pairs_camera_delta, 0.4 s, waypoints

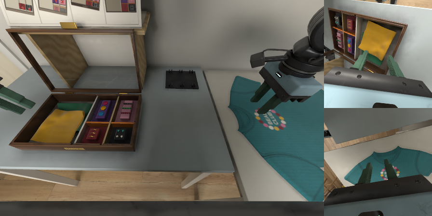R 296 -11 361, -1 62 79, 1 -79 62, 36. L -422 -3 362, 46 55 70, -89 28 37, 55. Base. Head 0 52. Camera 390, 0 -62 -78

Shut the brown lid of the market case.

R: position x=+0 y=+0 z=+0 | L: position x=+58 y=-108 z=-76 rotation rx=+3.0 ry=-9.8 rz=+7.0 grip=+13 | base forward=+0 left=+0 turn_left=+0.0 | head pan=+0.0 tilt=-0.1
